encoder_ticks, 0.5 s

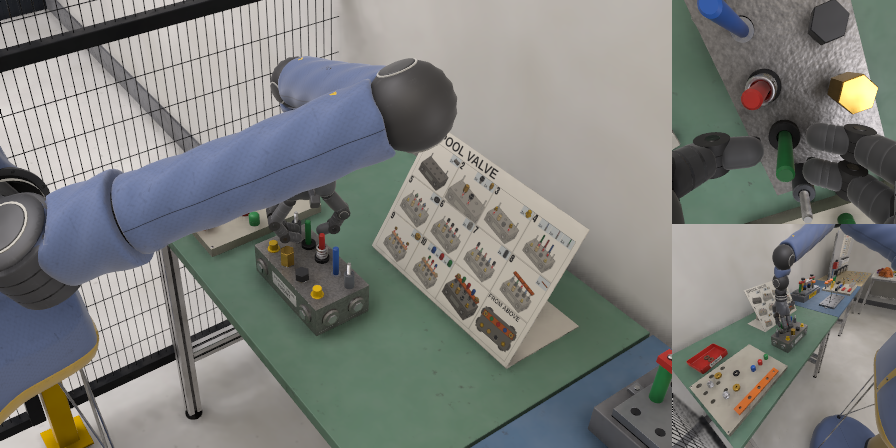R joints 117 35 -122 123 -66 10 26, 633 -162 77, 0 0 -100, -85 53 0, 31, tips 0 -27 159, 15 26 160, -15 26 160. Torso joints 669. Base. Camera -191 -1191 1174, 51 59 -63, 75 -66 0
3384,2451,661,3453,1302,2161,2341,31,0,-27,159,15,26,160,-15,26,160,669,0,0,2048

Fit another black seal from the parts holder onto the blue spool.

3400,2385,692,3422,1305,2207,2338,34,0,-29,159,15,28,160,-15,26,160,672,0,0,2049
